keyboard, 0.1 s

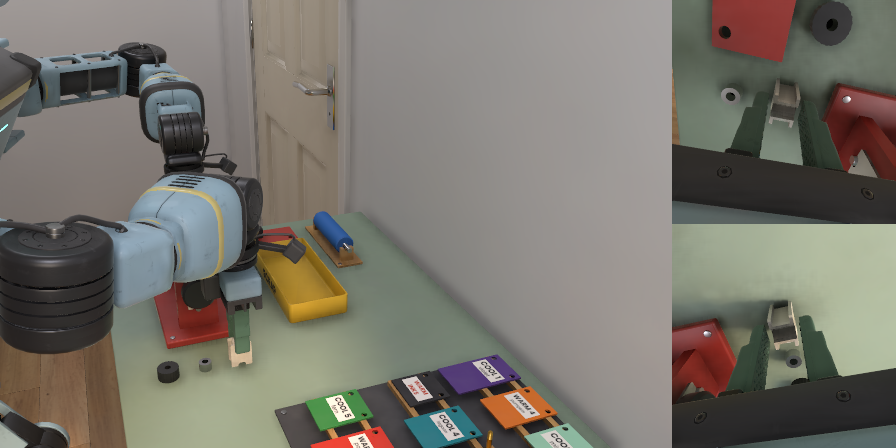R -138 539 807, 0 100 0, 36 0 -93, 28. L -268 540 1124, 0 100 0, 36 0 -93, 28. Base. Camera 1381, 0 41 91, 100 0 0

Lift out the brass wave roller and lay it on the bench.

R> r17 L> r7 w1
